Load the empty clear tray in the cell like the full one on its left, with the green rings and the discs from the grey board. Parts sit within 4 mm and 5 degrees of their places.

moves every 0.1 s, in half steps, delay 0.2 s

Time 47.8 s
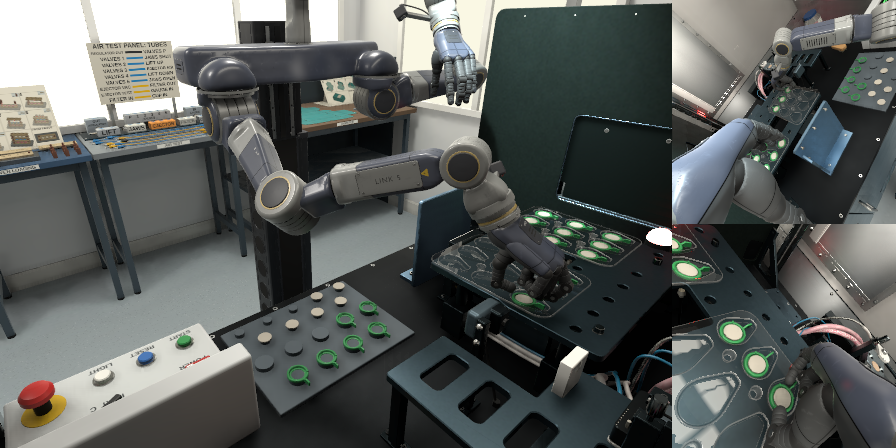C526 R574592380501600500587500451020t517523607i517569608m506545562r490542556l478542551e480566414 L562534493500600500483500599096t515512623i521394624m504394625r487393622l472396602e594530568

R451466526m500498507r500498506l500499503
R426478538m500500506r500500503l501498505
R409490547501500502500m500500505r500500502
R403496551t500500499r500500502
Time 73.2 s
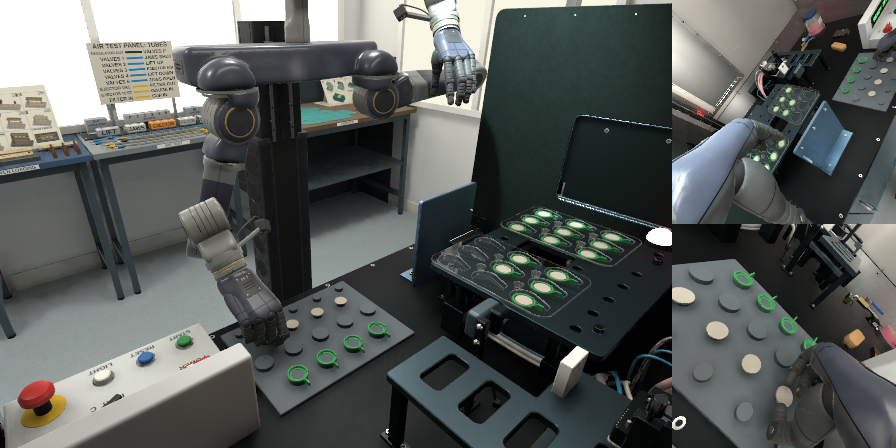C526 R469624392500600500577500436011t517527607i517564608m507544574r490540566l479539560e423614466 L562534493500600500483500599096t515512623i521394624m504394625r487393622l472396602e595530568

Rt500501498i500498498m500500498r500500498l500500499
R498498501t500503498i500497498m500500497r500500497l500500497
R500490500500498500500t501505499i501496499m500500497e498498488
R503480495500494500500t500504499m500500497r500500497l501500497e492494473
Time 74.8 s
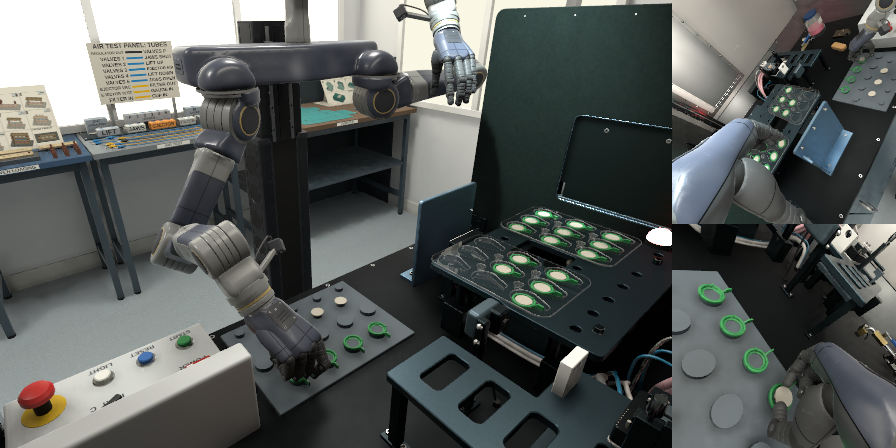C526 R486622371500600500590500456010t518528607i518563609m507545564r490541558l478541552e418602436 L562534493500600500483500599096t515512623i521394624m504394625r487393622l472396602e595530568

hold
hold
R500500500
hold
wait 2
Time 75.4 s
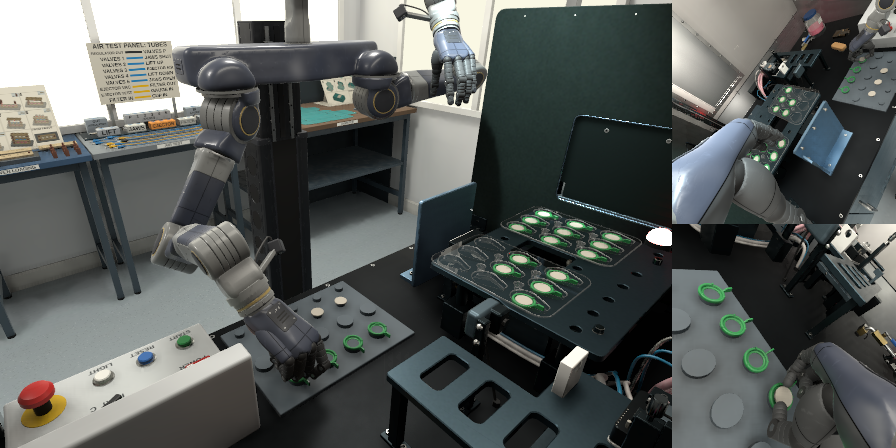C526 R486623371500600500590500455010t518528607i518563609m507545564r490541558l478541552e418602436 L562534493500600500483500599096t515512623i521394624m504394625r487393622l472396602e595530568

Rt500501499i501497499
Rt500499500i500499500
Rt500498500i500502500
Rt499497500i499503500
Rt499495500i499507500m500500502r500500501l500499501
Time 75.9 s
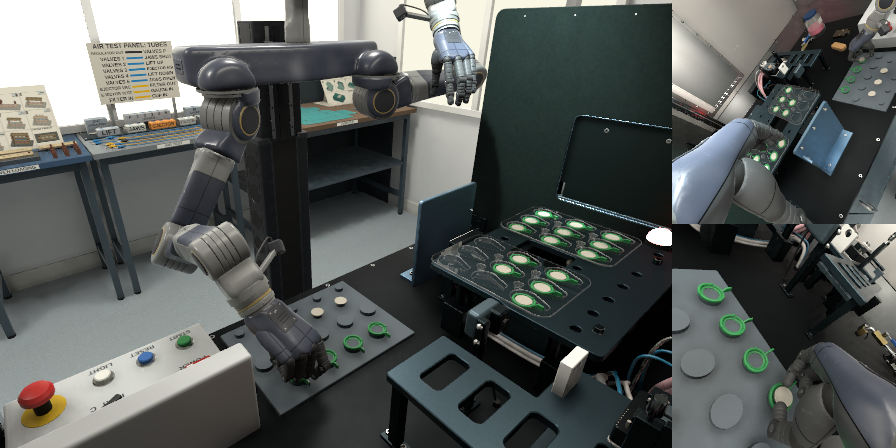C526 R486623371500600500590500455011t518527607i518563609m507545564r490541558l478541552e418602436 L562534493500600500483500599096t515512623i521394624m504394625r487393622l472396602e595530568

Rt499494499i499509499m500499505r500499504l500498504
Rm500500506l500499503
Ri500503499m500500506l500500503
Rm500500505r500500502l500500503
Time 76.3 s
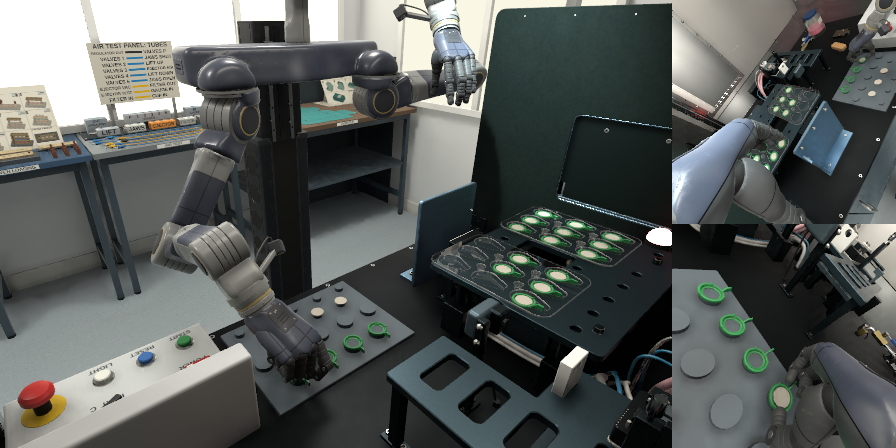C526 R486623371500600500590500455022t517521606i517572608m507544569r490540561l478540555e418602436 L562534493500600500483500599096t515512623i521394624m504394625r487393622l472396602e595530568

Rt500501500r500500502l500500502
R500500503r500500502l501500502
R501504504r500500502
R501506504r500500502
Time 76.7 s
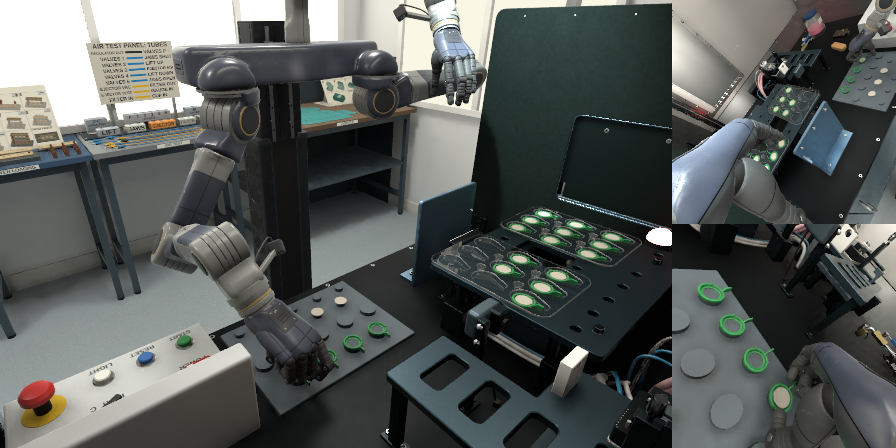C526 R486623371500600500590500455022t517521606i517573608m507544574r490540563l478540558e418602436 L562534493500600500483500599096t515512623i521394624m504394625r487393622l472396602e595530568

Rr500500502l500499501
hold
hold
R498500501t500505500i500495500
hold
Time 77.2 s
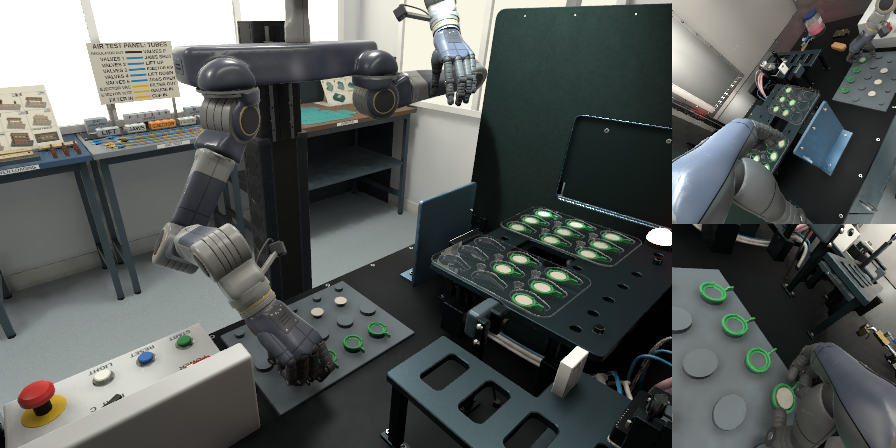C526 R486624371500600500590500455022t517522606i517573608m507544574r490540566l478539559e419602437 L562534493500600500483500599096t515512623i521394624m504394625r487393622l472396602e595530568

R497500502i500495500l501500500
Rt500501500
R498500501t500499499i500498499
Rt501502498i501496498m500500498r500500497l500500498
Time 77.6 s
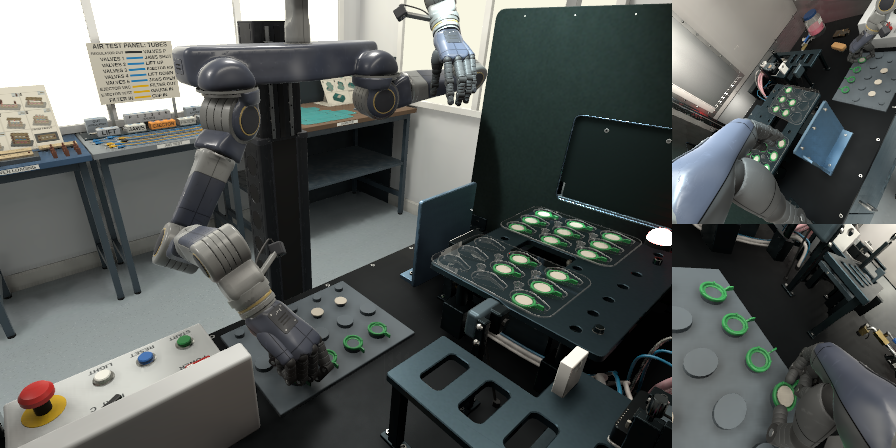C526 R486624371500600500590500455016t517525607i517569608m507544574r490540566l479539559e418602437 L562534493500600500483500599096t515512623i521394624m504394625r487393622l472396602e595530568

R498490501t501505498i501494498m500500497l501500497
R501476502i501495498m500500497r500500497e492488486
R512458508t500506498i501493498m500500497r500500497l501501497
R526444517m500500497
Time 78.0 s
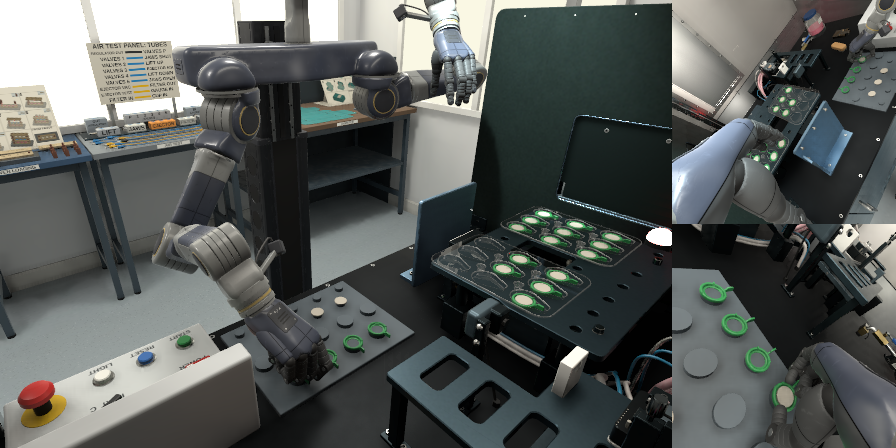C526 R486622371500600500590500455016t517525606i517568608m507544571r490540563l479539557e418601436 L562534493500600500483500599096t515512623i521394624m504394625r487393622l472396602e595530568

R550438531m500500497r500500497l500500498
R569440542500502500500m500500497r500501497l500500498
R579444547
R579444547m500500497r500501497l500501498e535472454
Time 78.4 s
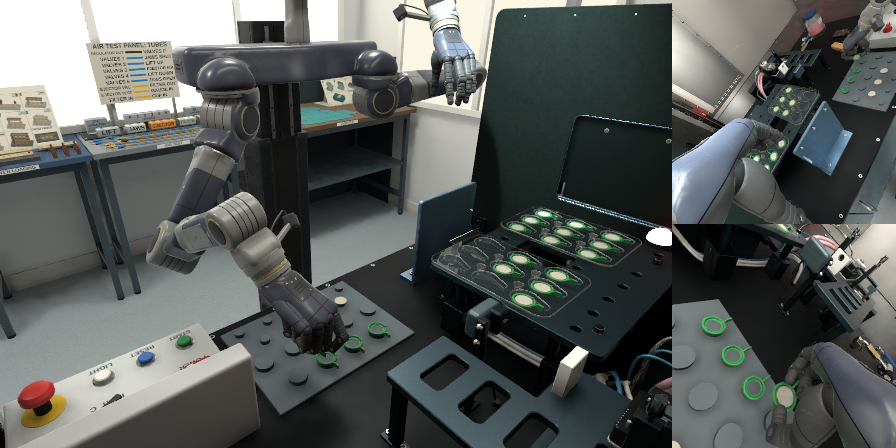C526 R496609377500600500589500455016t517525606i517568608m507544567r490540560l479540554e421598429 L562534493500600500483500599096t515512623i521394624m504394625r487393622l472396602e595530568

R579444547e541466452
R579444547500502500500m500500497r500501498l500501498e551464452
R580444549e560462453
R582446545502502499500e565458456
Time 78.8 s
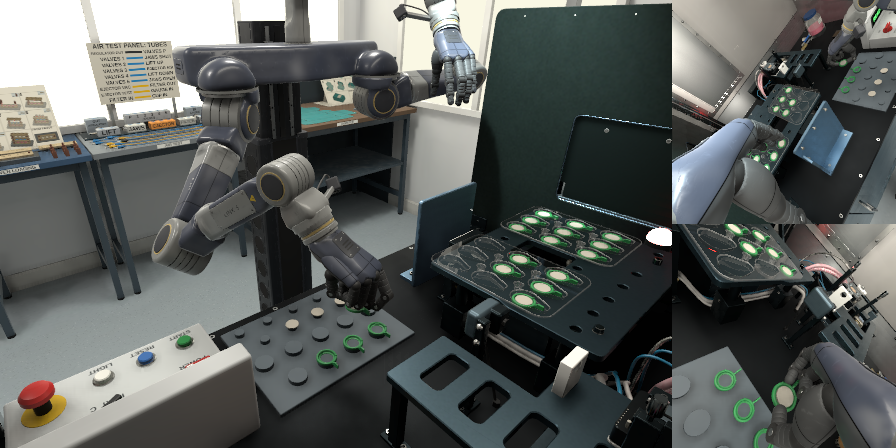C526 R514597387500600500589500454016t517525606i517568608m507544564r490541557l478541552e430591419 L562534493500600500483500599096t515512623i521394624m504394625r487393622l472396602e595530568

R587452538m500501499r500501499l500501500
R592462529500502500500
R599474516499502498500
R605486504
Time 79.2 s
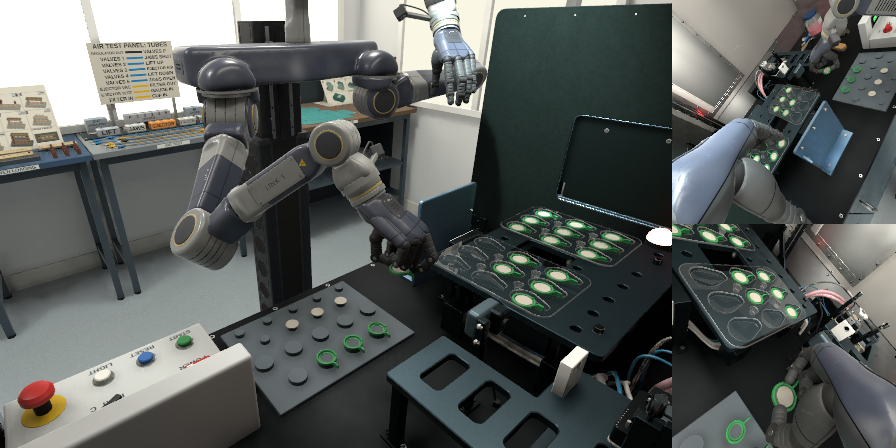C526 R533587396500600500588501453017t517525606i517568608m507545562r490542556l478542551e446581410 L562534493500600500483500599096t515512623i521394624m504394625r487393622l472396602e595530568

R605496494
R600506487499502498500
R580520488e556476506
R554532491
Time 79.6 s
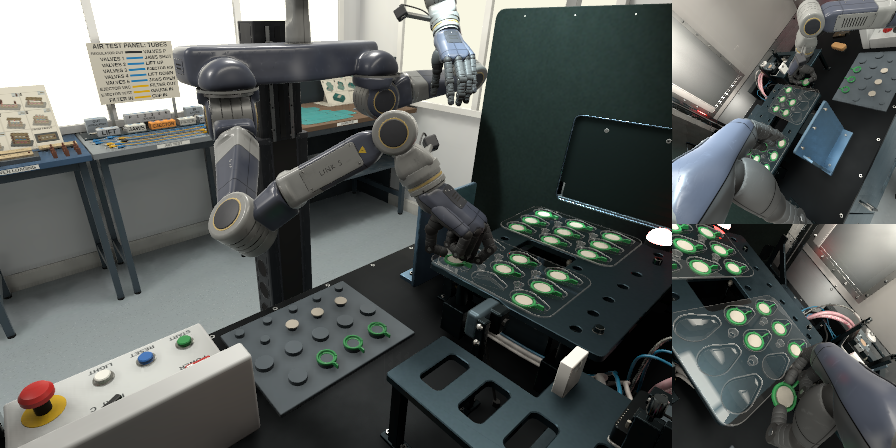C526 R556586395500600501588501452017t517525606i517568608m507545562r490543556l478542551e465573410 L562534493500600500483500599096t515512623i521394624m504394625r487393622l472396602e595530568

R523530494
R503524498
R496512498
hold
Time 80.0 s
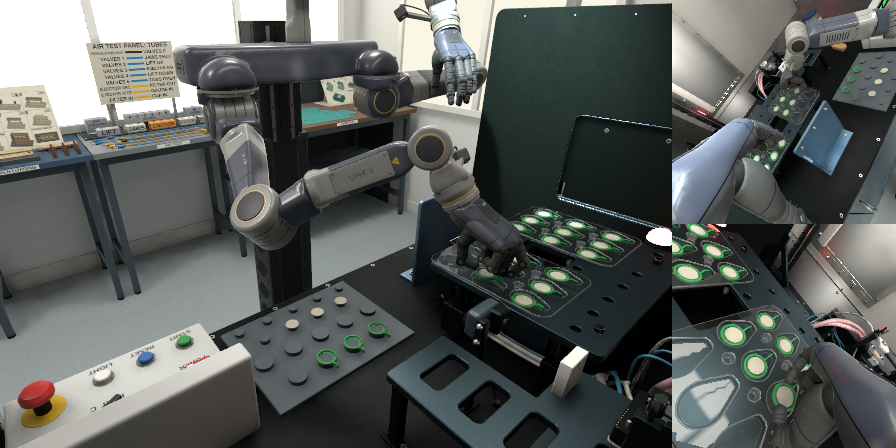C526 R564592394500600500588500452017t517525606i517568608m507545562r490543556l478542551e469573411 L562534493500600500483500599096t515512623i521394624m504394625r487393622l472396602e595530568

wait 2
Rt500503499i501496499
R496498501t499500500i500499500
Rt500498500i500502500
R497496502
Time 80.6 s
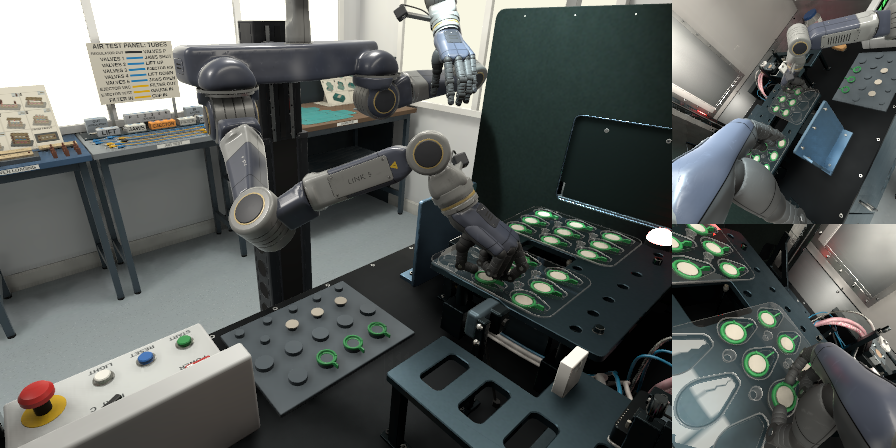C526 R564593394500600500588500452017t517525607i517568608m507545562r490543556l478542551e469573411 L562534493500600500483500599096t515512623i521394624m504394625r487393622l472396602e595530568

R497486502m500500501r500500501l500500501
R492476503m500499505r500500503l501498503
R471470508m500498507r500499503l501497504
R446468515m500498508r500498507l500499504
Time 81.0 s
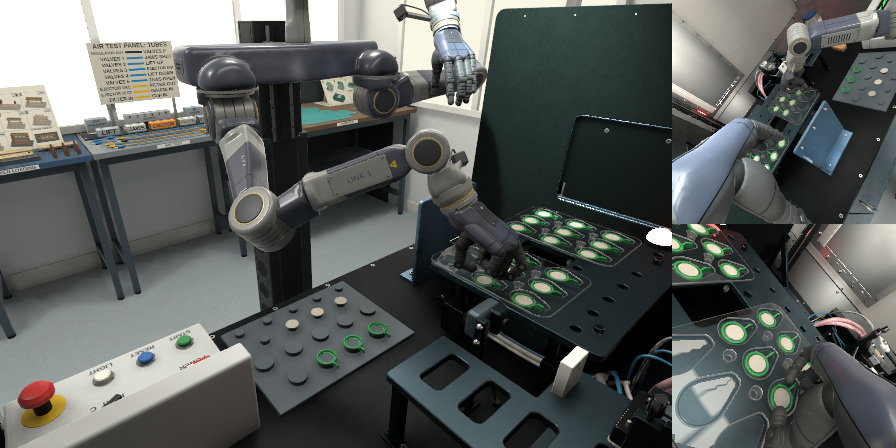C526 R563592394501600500588499452019t517523606i517570608m507545563r490543556l478542551e469573411 L562534493500600500483500599096t515512623i521394624m504394625r487393622l472396602e595530568

R420476525m500500506l500500503
R402488531t499500500m499501504r500500504l500500503e435526495
R395496532501500502500r500500502e426532500
R394502531501502502500m500500502r500500502l500500502e428536509
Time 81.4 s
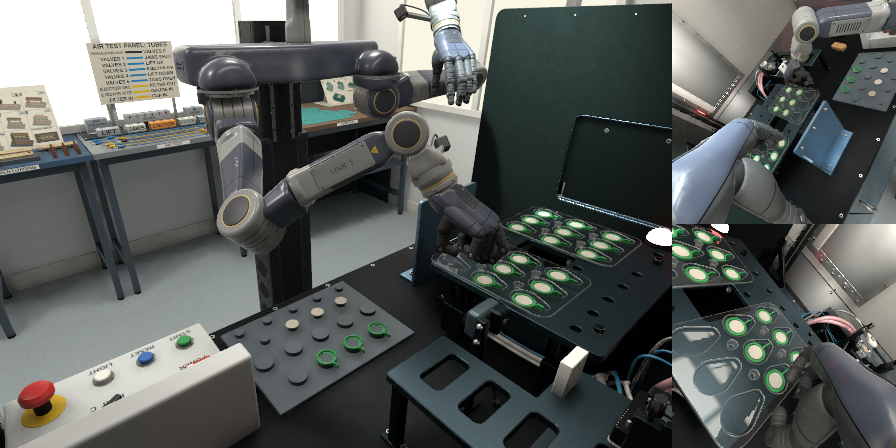C526 R551585398501600500587499451019t517523606i517570608m507543572r490540564l478540556e458576409 L562534493500600500483500599096t515512623i521394624m504394625r487393622l472396602e595530568

R395512525501506502500e425542518
R395524519501506502500
R396536511501508502500
R400546503501508502500l501499501
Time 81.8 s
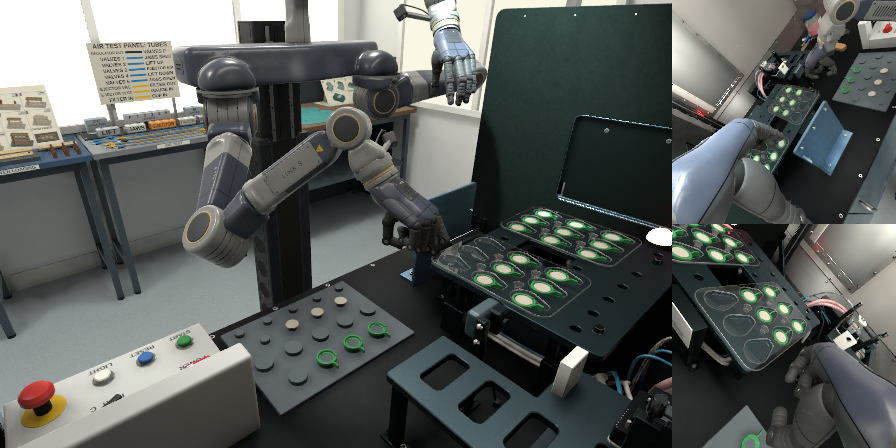C526 R528587404501600500586499449019t516523606i517570608m506543574r490541566l478540559e441586413 L562534493500600500483500599096t515512623i521394624m504394625r487393622l472396602e595530568

R403552497501508502500
R405556493501508502500e430554579
R407558492501510502500e437552591
R407558492500510503500
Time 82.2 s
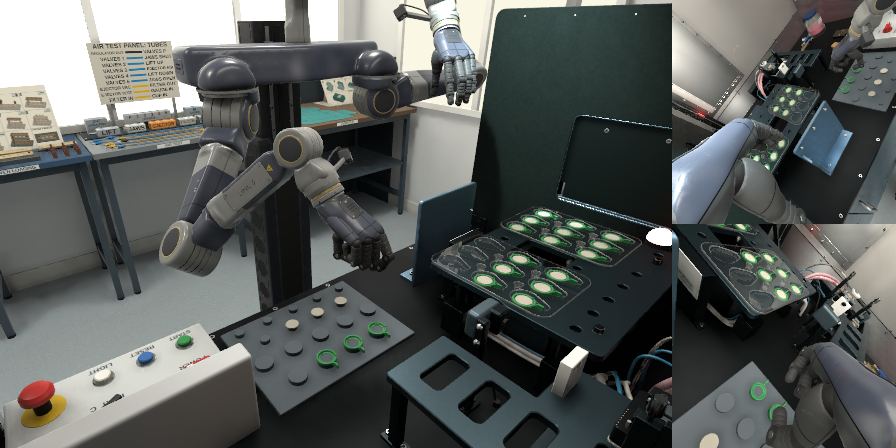C526 R507597404501600500583499444019t516523606i517570608m506543574r490541566l479539560e424599429 L562534493500600500483500599096t515512623i521394624m504394625r487393622l472396602e595530568

R411560494500508503500
R417562495501506502500
R438562496500506500500
R462560497500506500500
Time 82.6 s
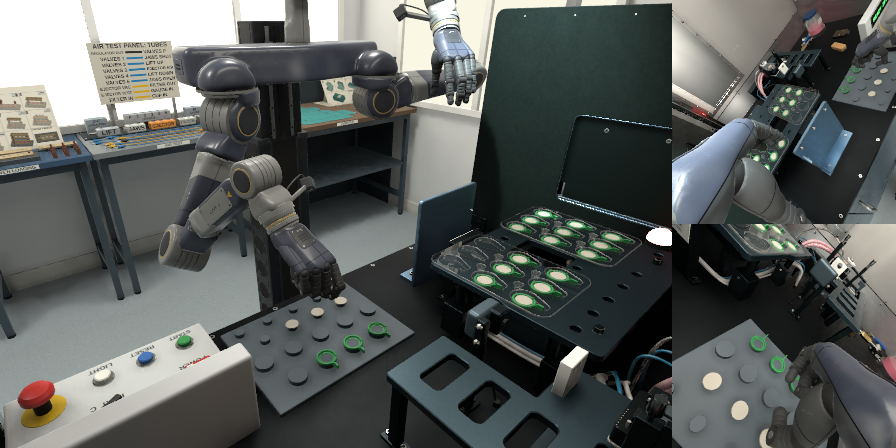C526 R487610402501600500579500438019t516523606i517570608m506543574r490541566l479539560e418610454 L562534493500600500483500599096t515512623i521394624m504394625r487393622l472396602e595530568

R484546500
R496528501
R498512501500500503500
hold
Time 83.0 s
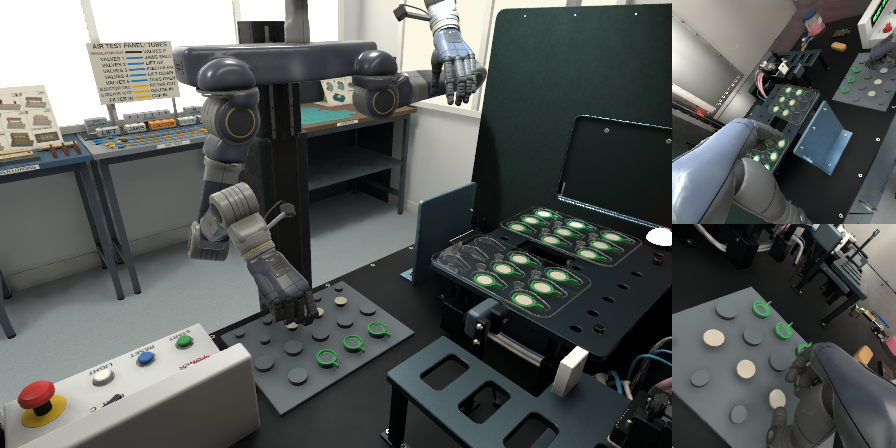C526 R481622401501600500577499436019t516523606i517570608m506543574r490541566l479539560e425615469 L562534493500600500483500599096t515512623i521394624m504394625r487393622l472396602e595530568

hold
hold
R497506500t501505500i500495500e521504514
R497512500e534508524
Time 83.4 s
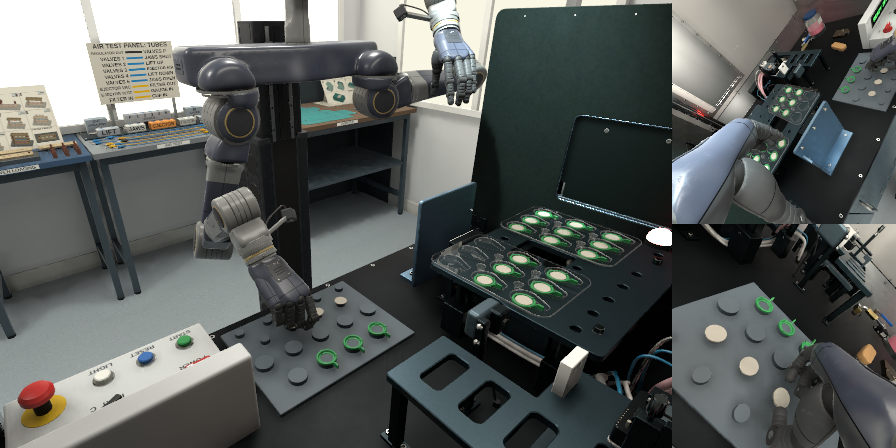C526 R481623401500600500577500436019t516523606i517570608m506543574r490541566l479539560e425615469 L562534493500600500483500599096t515512623i521394624m504394625r487393622l472396602e595530568

R500510503i501495500e522506515
Ri501495500
Rt500502500i500495500
Rt500502500i500497500
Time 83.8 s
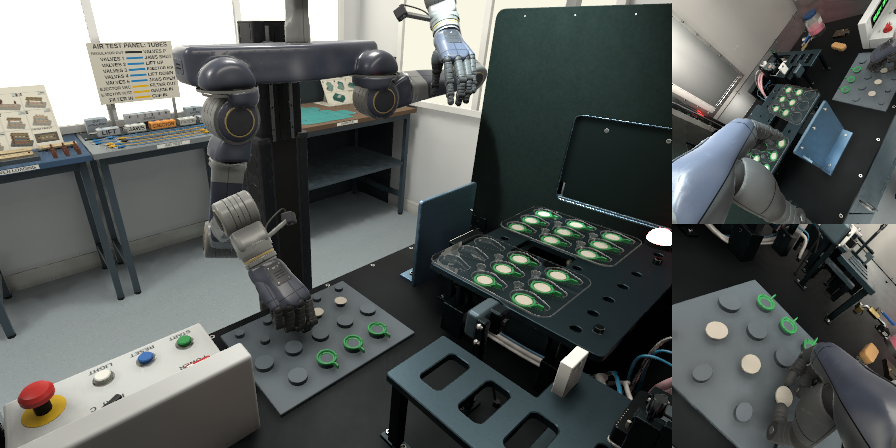C526 R481625401500600500577500436011t517528607i518565608m506543574r490541566l479539560e430616472 L562534493500600500483500599096t515512623i521394624m504394625r487393622l472396602e595530568

Rt500500499i500498499m500500499
R497498500t500502498i501496497m500500497r500500497l500500498
R497490500500498500500
R502482496500496500500t500505498i501495498m500500497l501500497
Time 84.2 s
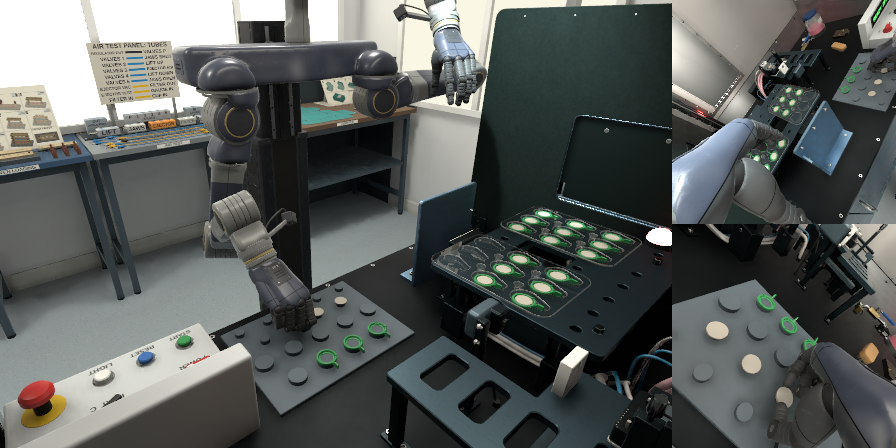C526 R480624401500600500577500436011t517527607i518563608m507543574r490541566l479539560e430616471 L562534493500600500483500599096t515512623i521394624m504394625r487393622l472396602e595530568

R519480475500490500500m500500497r500500497
R535484451500486500500t500502499i501496499m500500497l501500497
R547490434499484498500m500500497r500500497
R555496428499484498500r499501498l500501499
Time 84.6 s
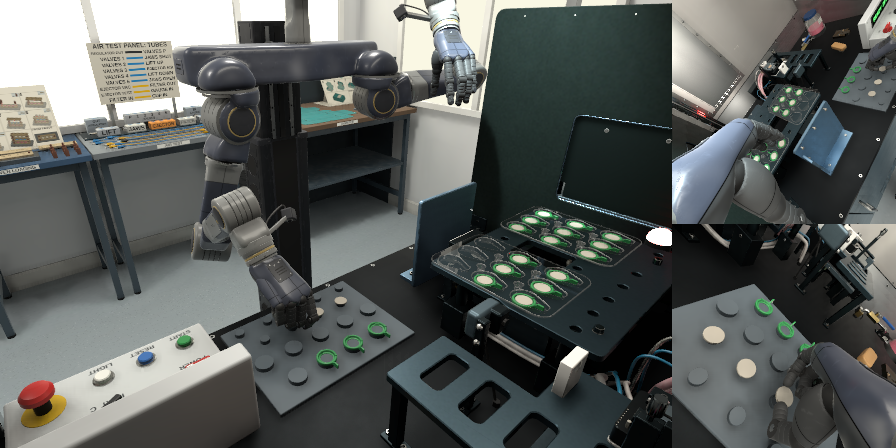C526 R483621397499600500580501440010t518528607i518563609m507544570r490540562l479539556e420612457 L562534493500600500483500599096t515512623i521394624m504394625r487393622l472396602e595530568

R555500434499486498500i500495498l500501499
R543504445499488498500t499503498i500494497m500501499
R525508467499492498500t500503498m500501498r500501498l500501499
R508512488499496498500l500501499
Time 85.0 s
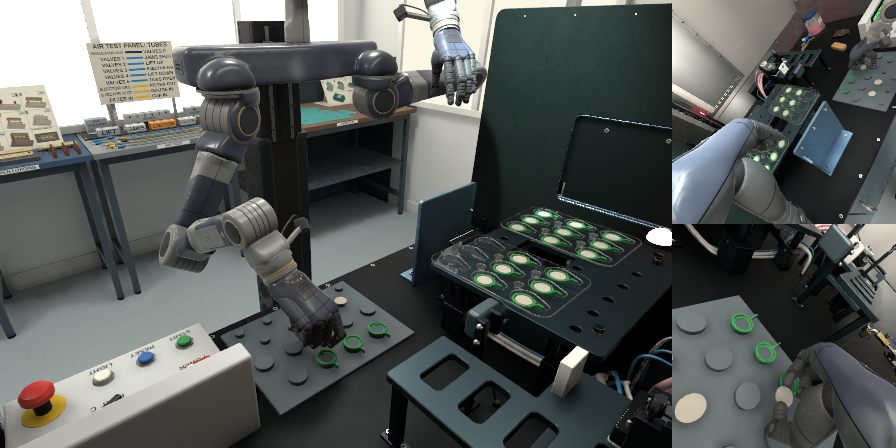C526 R494620384499600500586501449010t518528607i518563609m507544567r490541560l479540554e419605440 L562534492500600500483500599096t515512623i521394624m504394625r487393622l472396602e595530568

Rm500500498l500501499
R498504501499500498500l500500499
hold
R498500501
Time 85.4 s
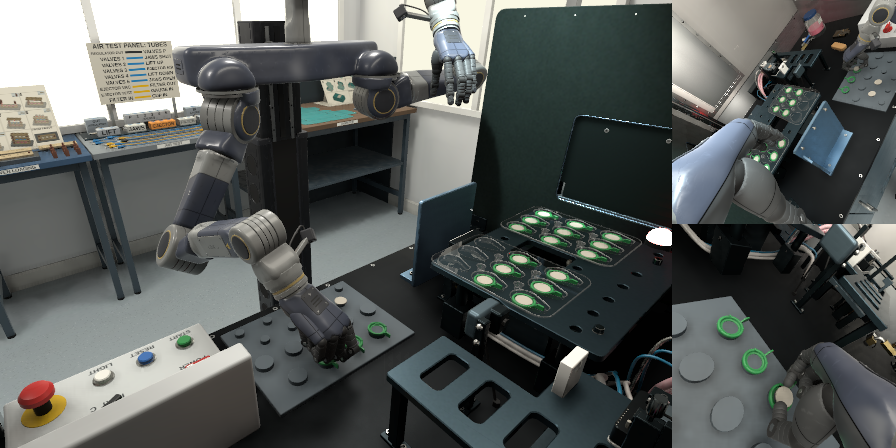C526 R497622380500600500588500452010t518528607i518563608m507544565r490542558l478541553e421603437 L562534493500600500483500599096t515512623i521394624m504394625r487393622l472396602e595530568

hold
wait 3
Rt500502499i501497499
Rt499500500i500499500
Rt500498500i500502500
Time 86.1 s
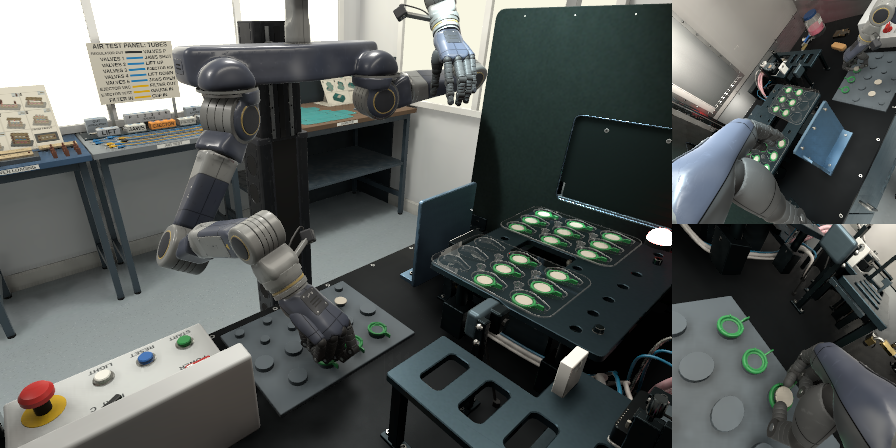C526 R497623380500600500588500452010t518528607i518563608m507544565r490542558l478541552e421603437 L562534493500600500483500599096t515512623i521394624m504394625r487393622l472396602e595530568

Rt500497500i500503500
Rt500495500i499507500m500500501r500500501l500500501
Rt499494499i499508499m500499505r500500502l501498502
Rm500499507l501498503
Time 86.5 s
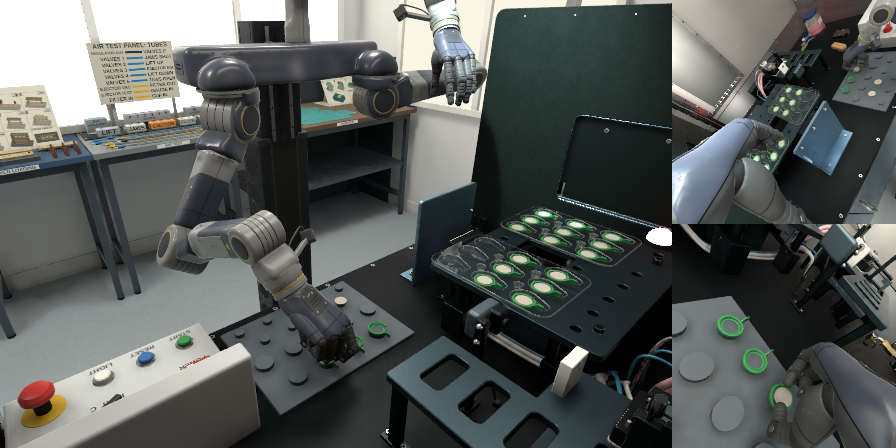C526 R497623380500600500588500452014t518526607i518566609m507544565r490542558l478541553e421603437 L562534493500600500483500599096t515512623i521394624m504394625r487393622l472396602e595530568

Rm500500506r500497504l501498503
Rm500500504r500498504l500500502
Rm500500503l500500502
R500502503r500500502l500500502
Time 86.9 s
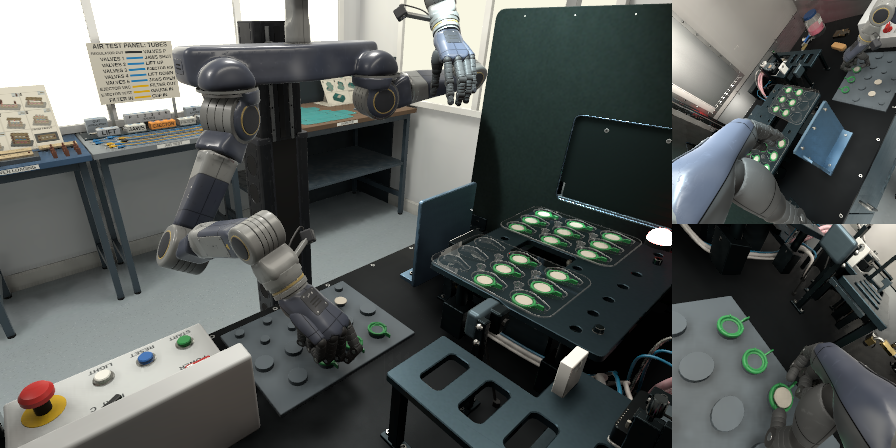C526 R497623380500600500588500452022t517521606i517573608m507544572r490540562l479538556e421603437 L562534493500600500483500599096t515512623i521394624m504394625r487393622l472396602e595530568

R500506503r500500502
R500506503500502500500l501500502
Rr500501502
Rl500501501
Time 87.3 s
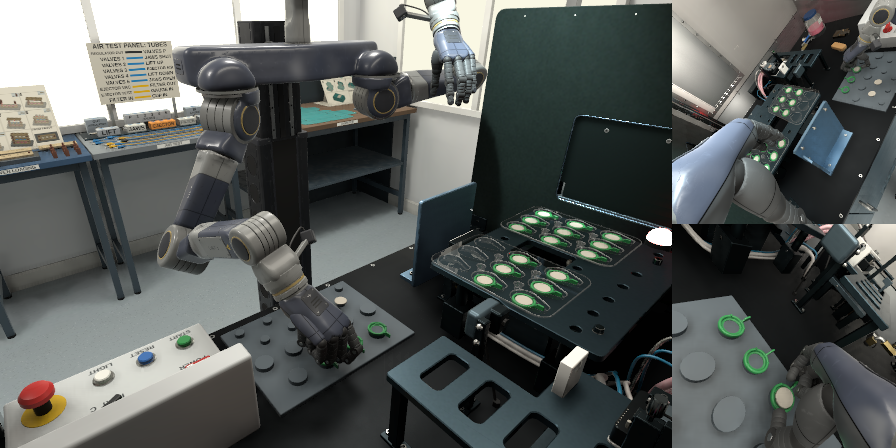C526 R497624380500600500588500452022t517521606i517573608m507543574r490540565l479538558e421604437 L562534493500600500483500599096t515512623i521394624m504394625r487393622l472396602e595530568

hold
hold
R498490501
R494480499
R469484494
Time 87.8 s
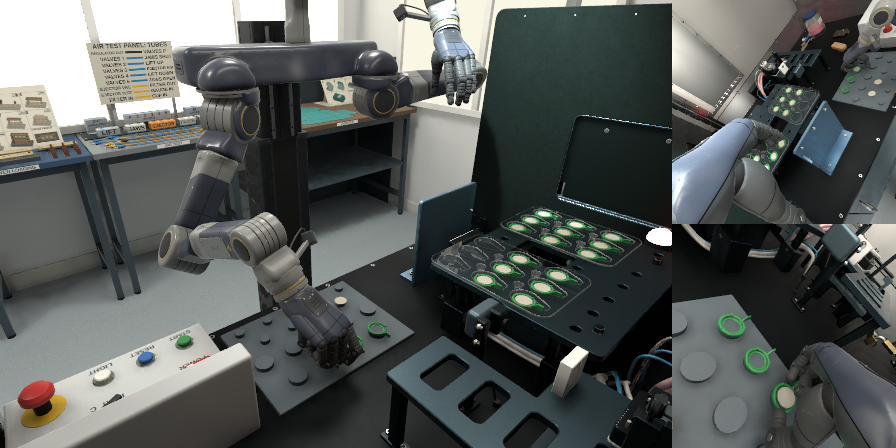C526 R497624380500600500587500451022t517521606i517573608m507543574r490540566l478539559e421604437 L562534493500600500483500599096t515512623i521394624m504394625r487393622l472396602e595530568

R449496490
R460506491
R486510498e492500506
R501506507
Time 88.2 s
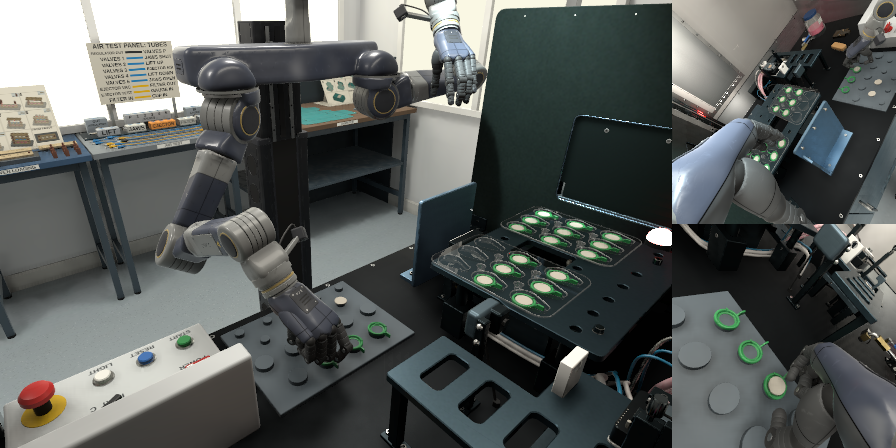C526 R491621378500600500587500451022t517521606i517573608m507543574r490540566l478539559e418604439 L562534493500600500483500599096t515512623i521394624m504394625r487393622l472396602e595530568

R507502512
R506500511
R502496506
R500492503
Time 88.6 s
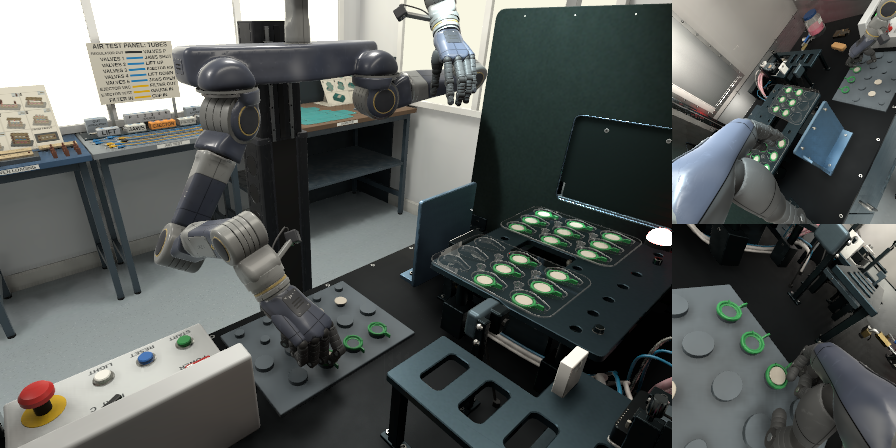C526 R491623380500600500587500451022t517521606i517573608m507543574r490540566l478539559e418604440 L562534493500600500483500599096t515512623i521394624m504394625r487393622l472396602e595530568

R504490502
R524494501
R540502502
R531504501
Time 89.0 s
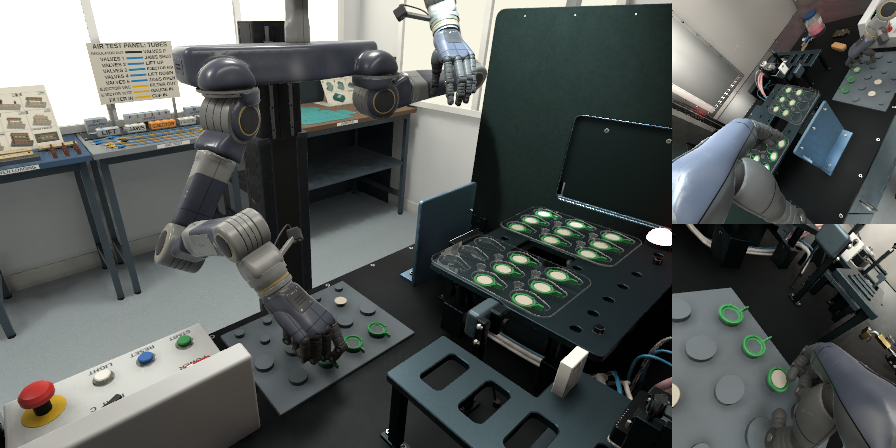C526 R492621380500600500587500451022t517521606i517573608m507543574r490540566l478539559e419603438 L562534493500600500483500599096t515512623i521394624m504394625r487393622l472396602e595530568

hold
hold
hold
R497506502
